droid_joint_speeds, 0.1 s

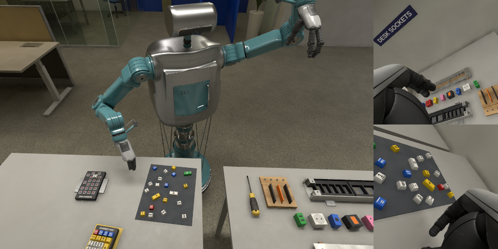R joints -20 43 25 135 46 -76 9, 347 -377 63, 0 -1 -100, 99 12 0, 10, tips 15 29 124, 15 64 126, 7 43 73. L joints 134 55 -66 94 93 -115 40, 397 320 530, 0 0 -100, -100 0 0, 96, tips 15 12 123, 21 -106 124, 4 -106 125. Torso joints 353. Base. Camera 939 -332 819, -69 26 -68, 35 94 0

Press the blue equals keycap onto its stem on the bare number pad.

[0.42, 0.08, -0.82, 0.03, -0.09, 0.10, -0.11, 0.90, 0.000, 0.000, 0.000, 0.000, 0.000, 0.000, 0.000, 0.000, 0.000, 0.00, 0.00, 0.00, 0.00, 0.00, 0.00, 0.00, 0.00, 0.000, 0.000, 0.000, 0.000, 0.000, 0.000, 0.000, 0.000, 0.000, 0.000, 0.000, 0.000, 0.00]
